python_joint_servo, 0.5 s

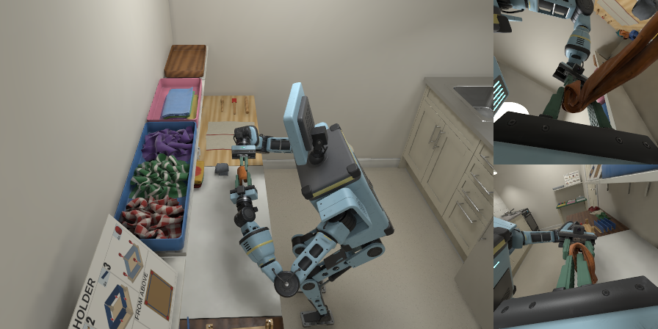R joints 93 35 -34 117 107 -64 -18, 454 -36 316, 1 96 -29, 100 -1 -1, 7. L joints 84 38 -48 117 139 -28 139, 460 -1 301, 0 -97 24, 94 -9 -34, 42. Torso joints 314. Base. Camera 516 1232 1348, -5 -78 -62, -100 4 2
right.servo_j([1.625, 0.617, -0.588, 2.050, 1.860, -1.111, -0.310])
right.gripper.move(0.007)
left.servo_j([1.468, 0.661, -0.840, 2.042, 2.424, -0.492, 2.432])
left.gripper.move(0.042)
torso.move(0.314)
base.move(0.000, 0.000, 0.000)

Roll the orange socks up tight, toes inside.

right.gripper.move(0.008)
left.gripper.move(0.036)
